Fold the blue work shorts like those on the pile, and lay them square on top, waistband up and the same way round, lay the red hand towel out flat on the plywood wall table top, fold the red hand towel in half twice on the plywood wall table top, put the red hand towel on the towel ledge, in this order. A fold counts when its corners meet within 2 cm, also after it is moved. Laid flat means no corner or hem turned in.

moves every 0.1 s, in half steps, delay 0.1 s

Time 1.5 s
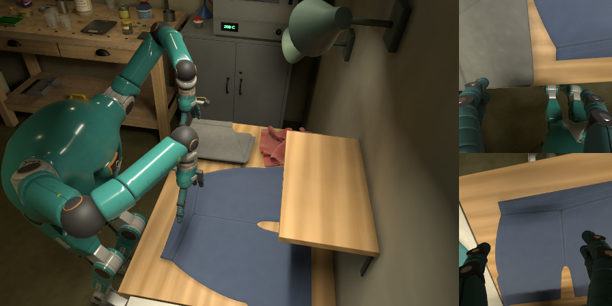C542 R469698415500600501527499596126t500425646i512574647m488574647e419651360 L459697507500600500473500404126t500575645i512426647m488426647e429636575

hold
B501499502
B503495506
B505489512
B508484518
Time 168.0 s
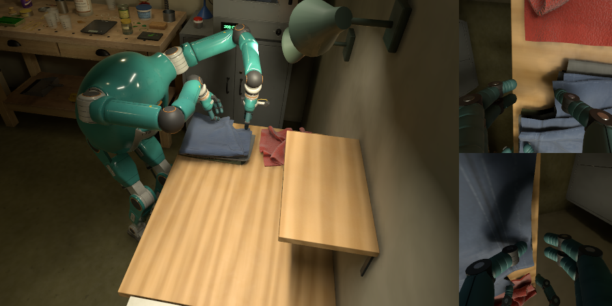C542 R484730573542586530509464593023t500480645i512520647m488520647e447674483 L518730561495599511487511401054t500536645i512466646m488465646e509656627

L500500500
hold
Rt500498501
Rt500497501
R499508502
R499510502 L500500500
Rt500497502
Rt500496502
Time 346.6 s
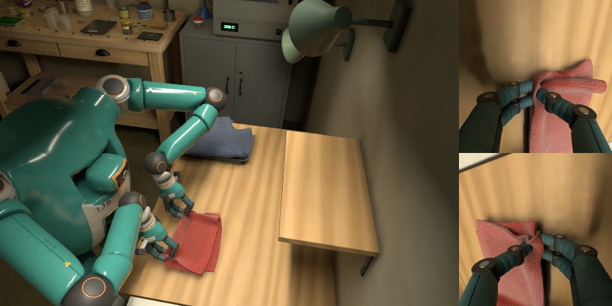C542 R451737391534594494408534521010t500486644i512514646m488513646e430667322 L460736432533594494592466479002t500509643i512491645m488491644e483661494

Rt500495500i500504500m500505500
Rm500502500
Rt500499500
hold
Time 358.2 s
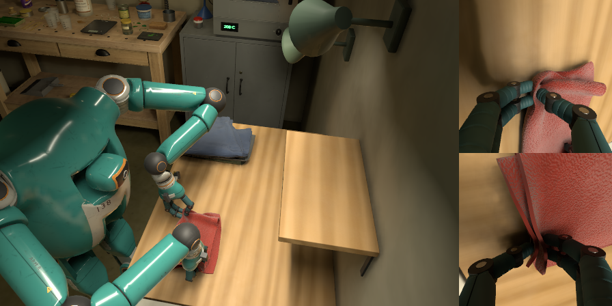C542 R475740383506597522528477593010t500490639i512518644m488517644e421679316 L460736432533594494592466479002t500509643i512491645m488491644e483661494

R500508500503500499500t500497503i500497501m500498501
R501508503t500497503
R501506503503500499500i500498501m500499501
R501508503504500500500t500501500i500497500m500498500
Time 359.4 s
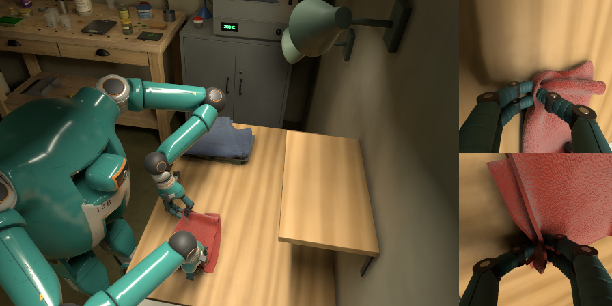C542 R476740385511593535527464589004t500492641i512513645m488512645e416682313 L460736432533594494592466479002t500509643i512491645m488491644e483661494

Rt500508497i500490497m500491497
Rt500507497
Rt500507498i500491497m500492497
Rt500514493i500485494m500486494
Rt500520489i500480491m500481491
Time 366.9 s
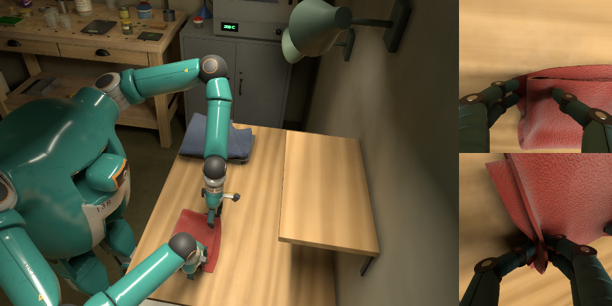C542 R476739385511593535526463589002t500493641i512512645m488512645e417681313 L487735427500600499482499402046t500532645i512469647m488469646e484625481

hold
hold
L500504500
L500508500
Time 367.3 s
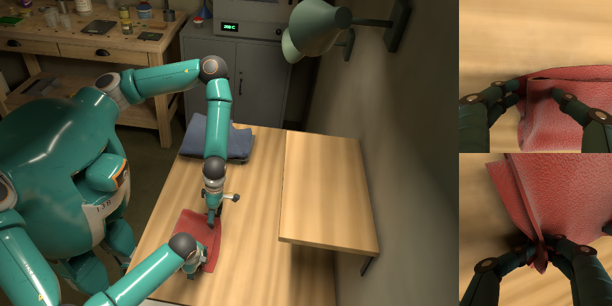C542 R476739385511593535526463589002t500493641i512512645m488512645e417681313 L487736427500600499482499402046t500532645i512469647m488469646e484625481

L500508500502500501500
L501506498504500500500t500498500i500502499m500502500
L501504498503500499500t500495500i500505499m500504500
L501502498498500499500t500488498i500511498m500509499
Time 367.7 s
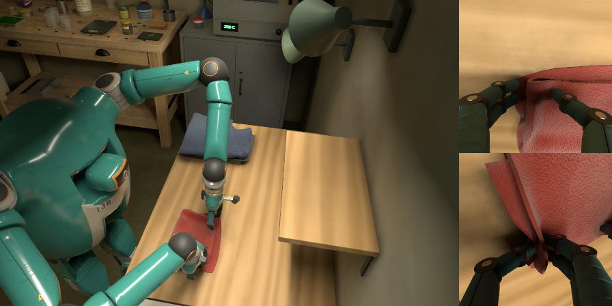C542 R476739385511593535526463589002t500493641i512513645m488512645e416681313 L487737427500600501482501402043t500530645i512471646m488470646e484626479

L501502498497500501500t500480494i500517496m500516496
L499502497497500501500t500477492i500518495m500518495
L500502496497500501500t500485495i500513497
L500502496497500501500t500495500i500505500m500506500
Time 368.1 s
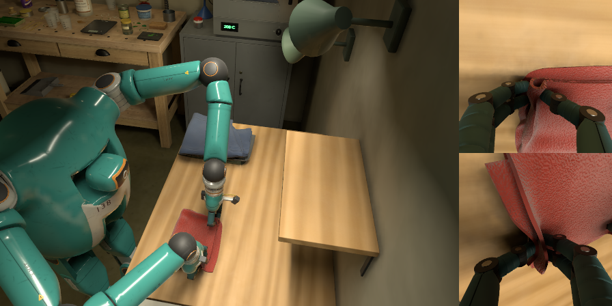C542 R476739385511593535526463589002t500493641i512513645m488512645e417681313 L486737426500600499482499402009t500512640i512487643m488485643e484626480

L500502496497500501500t500501503i500501502m500501502
L500500496496500500500t500502502i500500501m500500501
L500502496496500500500t500504502i500498501m500499501
L500502496497500501500t500507503i500495502m500496502
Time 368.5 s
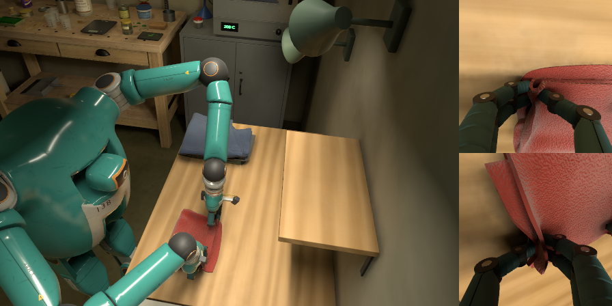C542 R476739385511593535526463589002t500493641i512512645m488512645e417681313 L486737425499600496482496402009t500512642i512487645m488486645e484627481

L501502498497500501500t500510504i500492502m500494502
Lt500509503m500494501
L500502500t500508502m500494501
hold
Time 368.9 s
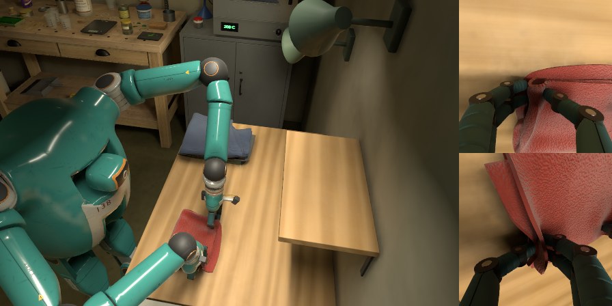C542 R476739385511593535526463589002t500493641i512512645m488512645e417681313 L486737425499600495482495402022t500520645i512480646m488481646e484627482

Lt500505501
Lt500504501m500498501
Lt500504501m500498501
hold
Lt500500501i500502500m500501500
L501502498503500499500t500496499i500504499m500504499
L499500497504500500500t500488496i500509497m500510497
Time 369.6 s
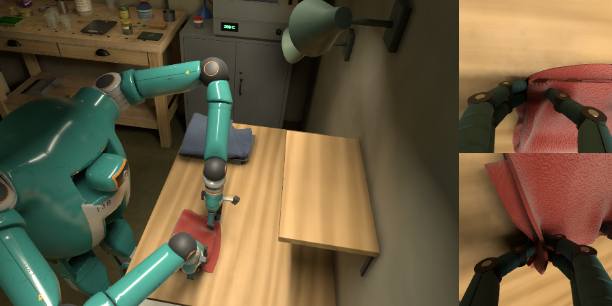C542 R476739385511593535526463589002t500493641i512512645m488512645e417681313 L486737425499600495482494402027t500523645i512479647m488478647e484627482

L499500497t500480492i500515495m500516495
L501500498t500476489i500518493m500519493
L501500498t500480490i500517493m500517493
L501500498503500499500t500485493i500514495m500513495
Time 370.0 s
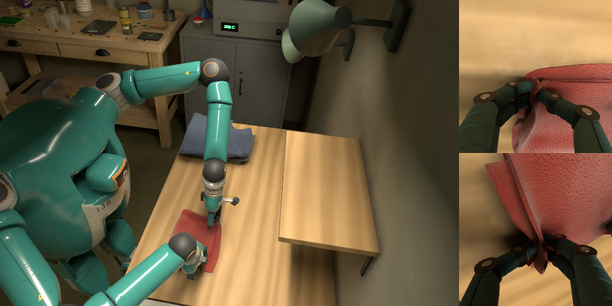C542 R476739385511593535526463589002t500493641i512512645m488512645e417681313 L486737424499600496482496402002t500508641i512490644m488490643e484627480

L502500496
Lt500486494i500513495
Lt500487494m500512496
Lt500489495i500511495m500511496
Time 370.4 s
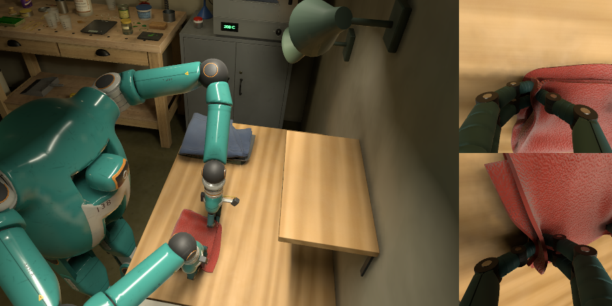C542 R476739385511593535526463589002t500493641i512512645m488512645e417681313 L486737424499600498482498402001t500508642i512490645m488490644e484627479

Lt500490496i500511496m500510497
Lt500492497i500509497m500508497
Lt500491497i500510497m500509497
Lt500482491i500517493m500516493
Lt500479488i500520490m500519491
Lt500478487m500520490
Li500521490
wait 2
R498504499497498501500 L500498500496500498500e497492501
R500498500 L502492501492498498500
R502490501496496498500 L503484504490498498500
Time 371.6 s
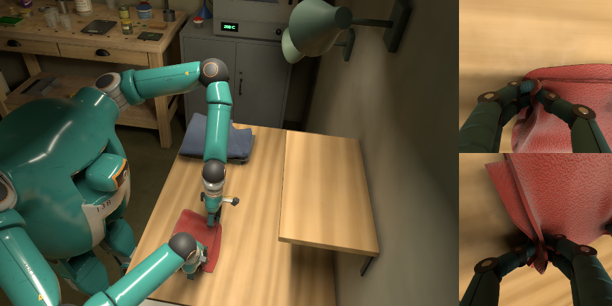C542 R476739385511593535526463589002t500493641i512513645m488512645e417681313 L486737424500600497482497402000t500508642i512491646m488491645e484626479

R503484499495494496500i500480491 L502482505488500497500
R503480499494494493500 L503482504485502495500
R503480499497496492500 L503482504484500497500
R503482499502496492500 L502484505484500497500
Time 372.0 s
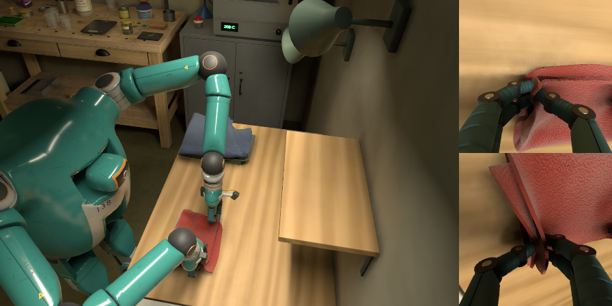C542 R477736385512594533522465591001t500493641i512511645m488512645e418679313 L487733424503599487482488402000t500508642i512491646m488491645e483623486

R503484499502496492500i500480491 L502486505485502495500
R503486499502496492500 L500488504485502495500
R502486501502496490500 L501488503485502495500
R500486500502496490500t500520489 L501490503485502495500
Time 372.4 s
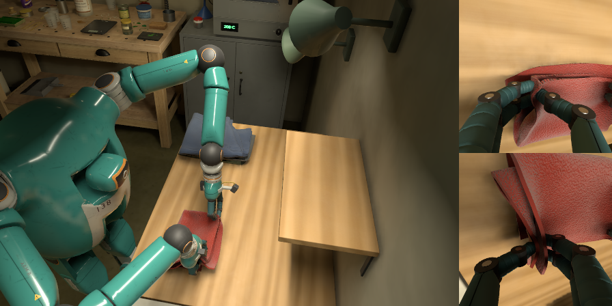C542 R478732385518592534517463592001t500493641i512511645m488512645e416677311 L487729425506597475480477405000t500508643i512491645m488491645e481622494

R501488498502496490500 L500490504486502493500e492500531
R503490499504496491500m500479490 L500490504486502493500m500519491
R502492501503496493500 L501492503485502495500
R500492500502496492500i500479490 L501492503485502495500
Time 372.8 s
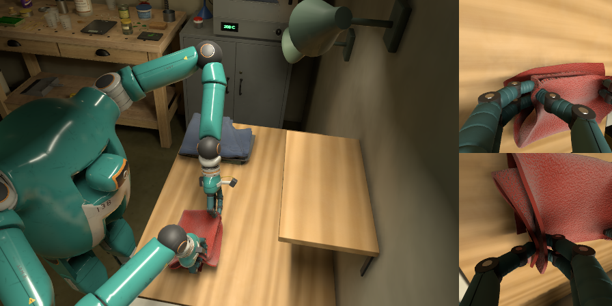C542 R478729385523590537511460591001t500493641i512511646m488512645e414677308 L488727425510593464477467408000t500508643i512491645m488492645e479623502

R500496500502498492500 L500496504486502496500
R500498500502498492500 L501498503488502497500t500477486
L501498503491502496500
R500500500501498498500
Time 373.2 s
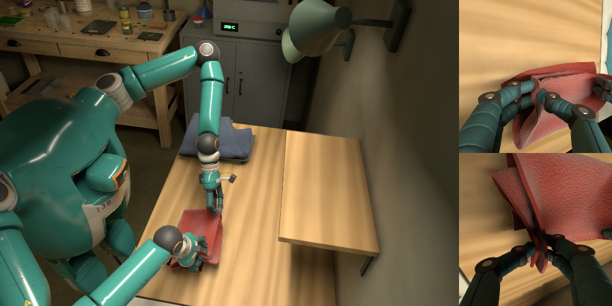C542 R478728385529588538506458591001t500493642i512511646m488512646e412678307 L488725425513588454474458413000t500508643i512491645m488492645e476626511

R500500500
hold
hold
hold
hold
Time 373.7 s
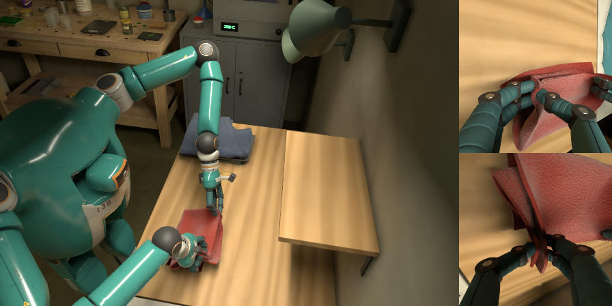C542 R478728385529588539506458591001t500493642i512511646m488512646e412678307 L488725426513587453473457414000t500508643i512491645m488492645e476627511

R500502500
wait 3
L501500498
R502500496 L504500497 B499500501
R504500495 L506500496 B497500501
R507500494500502500500 L506500496 B496500502
